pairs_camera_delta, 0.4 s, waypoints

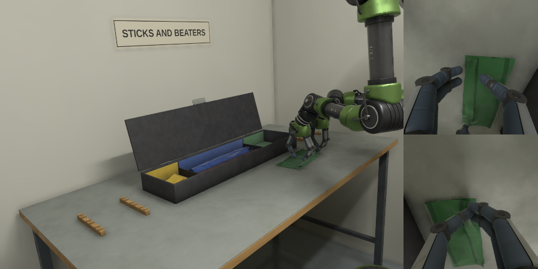R 553 56 1514, 8 97 23, 71 11 -70, 0, tips 0 -2 145, 12 4 146, -12 3 148. L 417 90 1364, 8 97 23, -75 -9 66, 30, tips 0 24 145, 12 -23 146, -12 -23 146. Base. Camera 1295, -8 -97 -24

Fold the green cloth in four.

R: position x=+0 y=-4 z=-1 rotation rx=-0.1 ry=+0.1 rz=-0.1 thumb thumb_x=+0 thumb_y=+27 thumb_z=-18 index index_x=+0 index_y=-22 index_z=-13 middle middle_x=+0 middle_y=-25 middle_z=-15 | L: position x=+0 y=+0 z=+0 grip=-1 thumb thumb_x=+0 thumb_y=+0 thumb_z=+0 index index_x=+0 index_y=+0 index_z=+0 middle middle_x=+0 middle_y=+0 middle_z=+0 | base forward=+0 left=+0 turn_left=+0.0
